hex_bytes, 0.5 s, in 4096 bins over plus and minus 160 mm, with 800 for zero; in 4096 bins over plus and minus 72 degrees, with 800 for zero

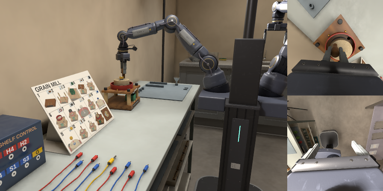R 889 75 1649, 0 100 0, 94 0 -35, 110. L -130 258 1527, 0 100 0, 46 0 -89, 24. Base. Camera 474, 0 27 96, 100 0 0

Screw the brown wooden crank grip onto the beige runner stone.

7FE7FC7FF80080080000080A80480080680B74DA4C800800800
